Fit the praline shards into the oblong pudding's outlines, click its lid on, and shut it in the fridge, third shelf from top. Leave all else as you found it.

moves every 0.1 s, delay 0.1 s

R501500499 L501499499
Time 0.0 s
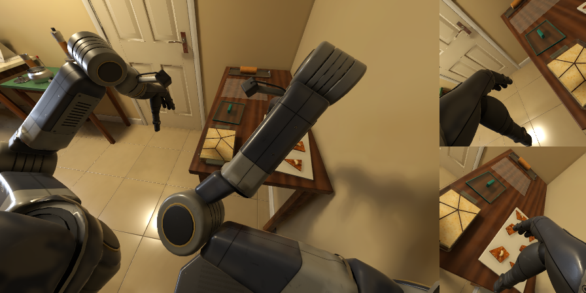C549 R542575332500600500516500599096t515488623i521606624m504606625r487607622l472604602e492569269 L457576350500600500484500401096t515512623i521394624m504394625r487393622l472396602e394568294 E510548

E508499
E529496
E559492
E591487
E618483
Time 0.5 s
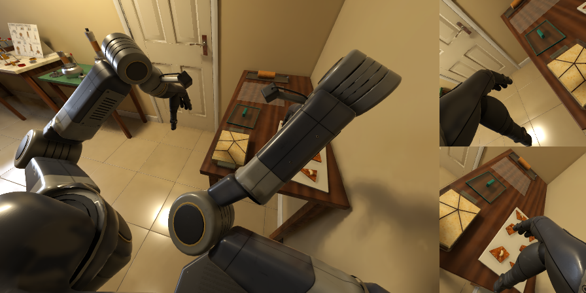C547 R563576321500600500537500593096t515488623i521606624m504606625r487607622l472604602e501569270 L484577357500600500463500407096t515512623i521394624m504394625r487393622l472396602e410568316 E522547

E637481
R500499498 E647480
E647480
E636481
E615484
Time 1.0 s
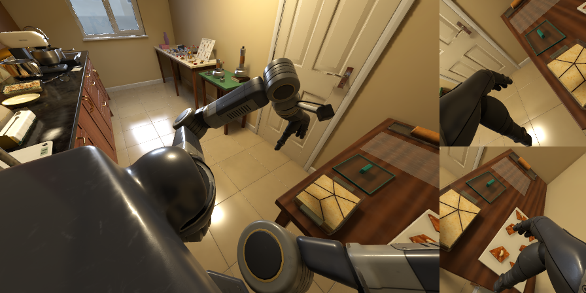C541 R610578253500600500591500541096t515488623i521606624m504606625r487607622l472604602e530572259 L579579334500600500409500459096t515512623i521394624m504394625r487393622l472396602e497571355 E566541

E586488
E552492
hold
hold
hold
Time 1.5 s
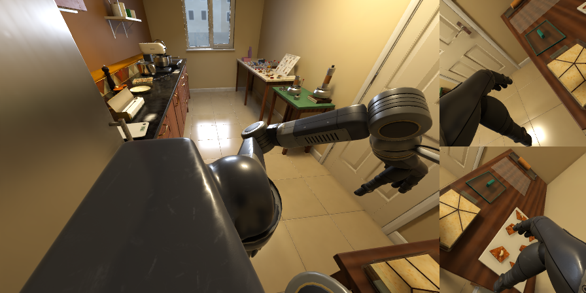C538 R612579219500600500599500511096t515488623i521606624m504606625r487607622l472604602e538573250 L607580306500600500401500489096t515512623i521394624m504394625r487393622l472396602e536572351 E584538

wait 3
E499501
E486505
E460514
E427525
E396536
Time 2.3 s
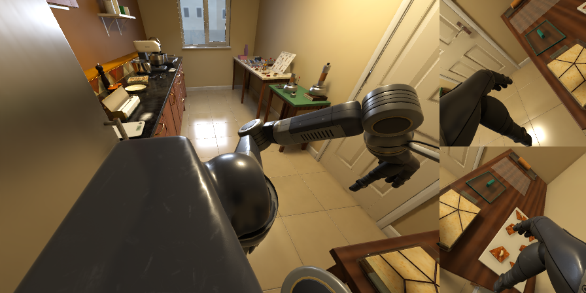C540 R613578230500600500598500521096t515488623i521606624m504606625r487607622l472604602e536572253 L599580316500600500402500479096t515512623i521394624m504394625r487393622l472396602e524571354 E578540

E372544
E359548
E359548
E372544
E397536
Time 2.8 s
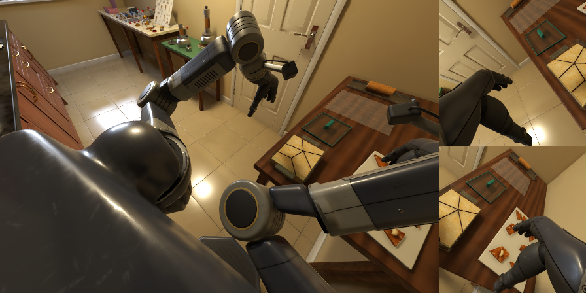C554 R586573303500600500561500579096t515488623i521606624m504606625r487607622l472604602e512567271 L520575360500600500439500421096t515512623i521394624m504394625r487393622l472396602e438566340 E538554

E431524
hold
hold
hold
hold
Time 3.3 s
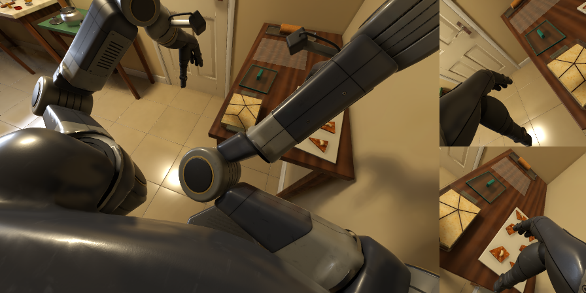C560 R560571326500600500534500594096t515488623i521606624m504606625r487607622l472604602e500565273 L480573360500600500466500406096t515512623i521394624m504394625r487393622l472396602e408564317 E520560

hold
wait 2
R501498499 L500498498
R501494499e500495500 L500494498e500495500
R501489498e500489500 L501488499e500489500
R500484498e500484500 L501483499e500484500
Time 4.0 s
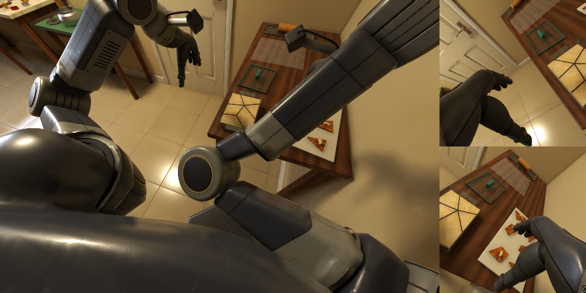C560 R560571326500600500534500594096t515488623i521606624m504606625r487607622l472604602e500565273 L480572360500600500466500406096t515512623i521394624m504394625r487393622l472396602e408564316 E520560

R500479498e501481501 L501479498e501481501
R501474499e501477502 L501474498e501478501
R501476499e501477501 L501475499e501477501
R501478498e500478500 L501477499e500478500
R501477498e500478500 L500477498e500478500
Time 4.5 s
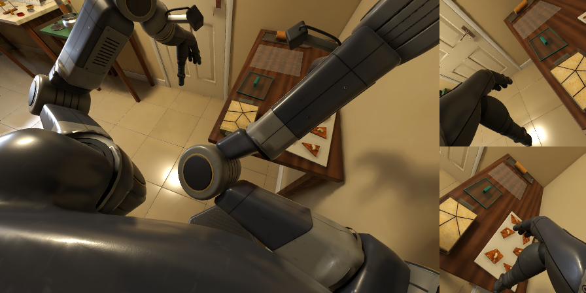C560 R560570326500600500534500594096t515488623i521606624m504606625r487607622l472604602e500565273 L480571360500600500466500406096t515512623i521394624m504394625r487393622l472396602e408564317 E520560

R500477499e500479501 L500477498e500479500
R500482499e500483500 L501482498e500483500
R501482498e500483500 L501482499e500483500
R501480498e500480500 L501479499e500481500
R501479499e500480500 L501478498e500480500
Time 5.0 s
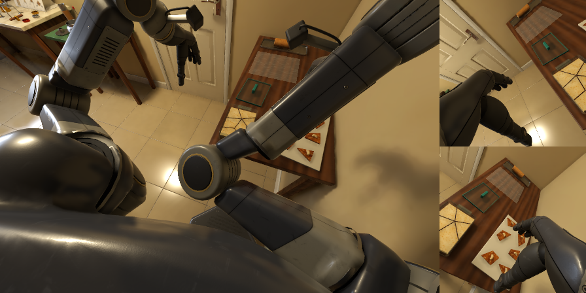C560 R560570326500600500534500594096t515488623i521606624m504606625r487607622l472604602e500564273 L480571360500600500466500406096t515512623i521394624m504394625r487393622l472396602e408563317 E520560

R501478499e500479501 L501478498e500479500
R501480498e501481501 L501480499e500481500
R501480498e500481500 L500480499e500481500
R501480499e500480500 L500480498e500481500
R500481498e500482500 L501481498e500482500
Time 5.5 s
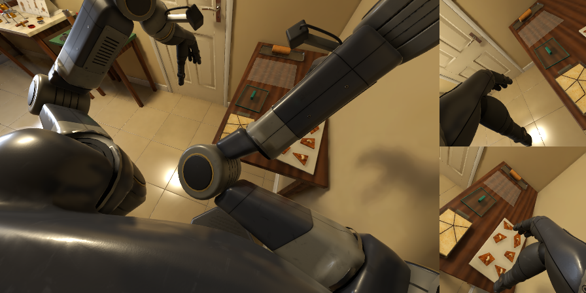C560 R560569326500600500534500594096t515488623i521606624m504606625r487607622l472604602e500564273 L480571360500600500466500406096t515512623i521394624m504394625r487393622l472396602e408563316 E520560

R500481498e500482500 L501480498e501482500
R501481498e500481500 L501481498e500481500
R501485498e500484500 L501484498e500484499
R501490499e500489499 L501489499e499489499
R501495499 L501495499
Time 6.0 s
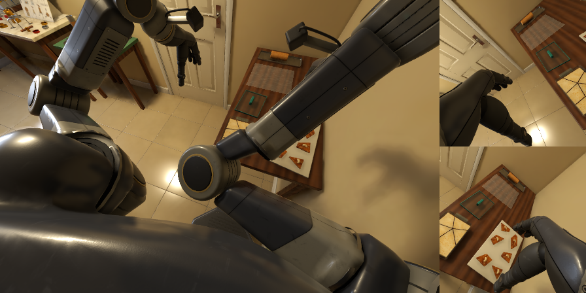C560 R560571326500600500534500594096t515488623i521606624m504606625r487607622l472604602e500565273 L480572360500600500466500406096t515512623i521394624m504394625r487393622l472396602e408564316 E520560

hold
hold
hold
hold
hold
B502506500
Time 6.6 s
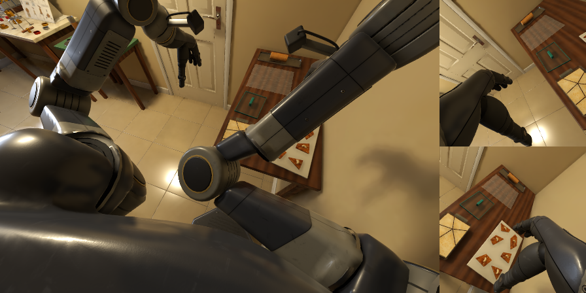C560 R560571326500600500534500594096t515488623i521606624m504606625r487607622l472604602e500565273 L480573360500600500466500406096t515512623i521394624m504394625r487393622l472396602e408564316 E520560

B507518500
B511531500
B515541500
B517547500
B517548500
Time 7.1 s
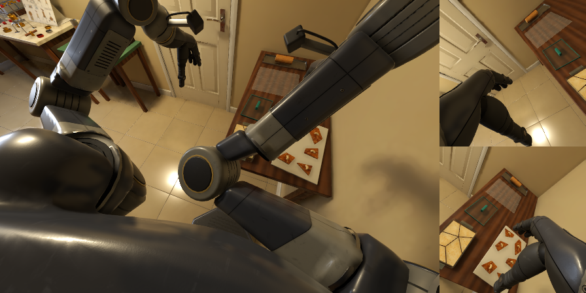C560 R560571327500600500534500594096t515488623i521606624m504606625r487607622l472604602e499565273 L479573360500600500466500406096t515512623i521394624m504394625r487393622l472396602e407564316 E520560

B515544500
B513536499
B509525499
B504512500
B501503499
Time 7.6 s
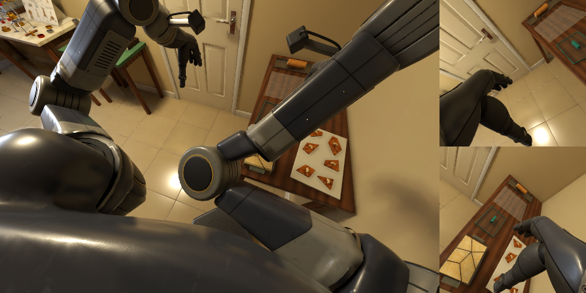C560 R561571325500600500534500594096t515488623i521606624m504606625r487607622l472604602e502565272 L481573359500600499466500406096t515512623i521394624m504394625r487393622l472396602e410563315 E520560

B500502495
B500506490
B501511485
B501516480
B502519475
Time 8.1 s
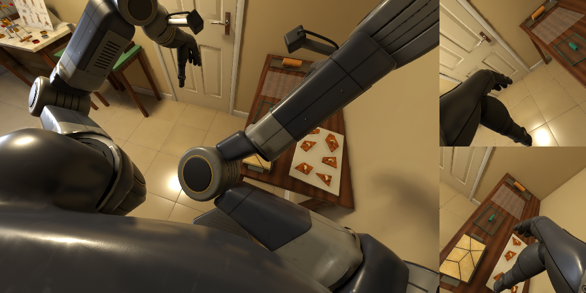C560 R560571326500600500534500594096t515488623i521606624m504606625r487607622l472604602e499565273 L479572360500600500466500406096t515512623i521394624m504394625r487393622l472396602e407564317 E520560

B502522471
B502525467
B503528462
B503531458
B503534454
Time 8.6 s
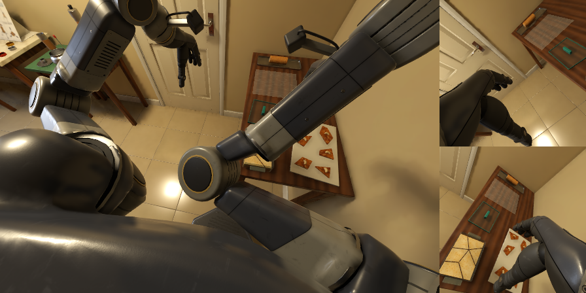C560 R560571326500600500534500594096t515488623i521606624m504606625r487607622l472604602e499565273 L480572360500600500466500406096t515512623i521394624m504394625r487393622l472396602e407564317 E520560

B504536450
B505539446
B505542443
R501500499 B505545439
B506547436
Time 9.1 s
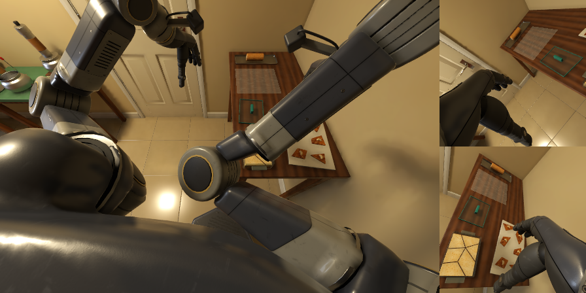C560 R560571326500600500534500594096t515488623i521606624m504606625r487607622l472604602e500565273 L480573360500600500466500406096t515512623i521394624m504394625r487393622l472396602e408564316 E520560

B506549433
B506551430
B507553427
B508555425
B508556423
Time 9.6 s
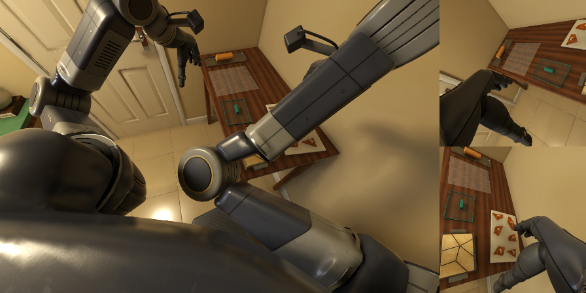C560 R560571326500600500534500594096t515488623i521606624m504606625r487607622l472604602e500565273 L480572360500600500466500406096t515512623i521394624m504394625r487393622l472396602e408564317 E520560

B507558421
B508559420
B508560419
B508560417
B508561416
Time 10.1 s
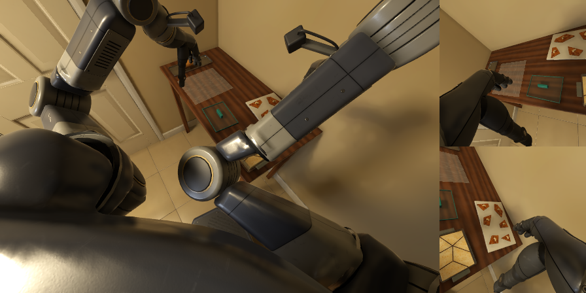C560 R560571326500600500534500594096t515488623i521606624m504606625r487607622l472604602e500565273 L480573360500600500466500406096t515512623i521394624m504394625r487393622l472396602e408564317 E520560

B509561416
B509561416
B509561416
B509561416
B508561417
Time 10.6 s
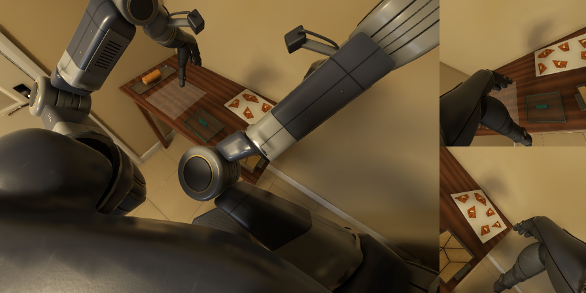C560 R560571326500600500534500594096t515488623i521606624m504606625r487607622l472604602e500565273 L480573360500600500466500406096t515512623i521394624m504394625r487393622l472396602e408564317 E520560

B508560418
B508559419
B508559420
B507557422
B507556424
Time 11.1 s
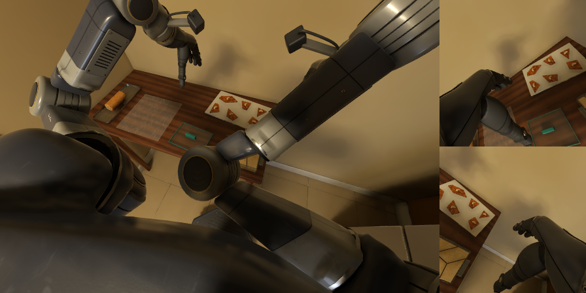C560 R560571326500600500534500594096t515488623i521606624m504606625r487607622l472604602e500565273 L480573360500600500466500406096t515512623i521394624m504394625r487393622l472396602e408564317 E520560

B507554426
B507552428
B507550431
B506549434
B505546437
